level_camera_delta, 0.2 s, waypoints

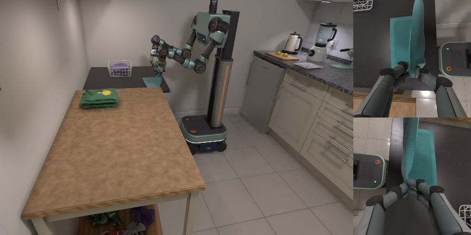R -171 551 1888, 2 90 -43, -94 -13 -32, 0, tips 0 -17 144, 12 -3 144, -12 -2 145. L -124 551 1682, -20 89 40, 97 13 20, 0, tips 0 10 145, 12 -3 148, -12 -4 147. Base. Camera 632, 3 50 87, 100 -5 0

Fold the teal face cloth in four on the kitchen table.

R493503498503498499500t500523489i500485492m500482489 L500511499499499495500t500488495i500512494m500510495 B500500500
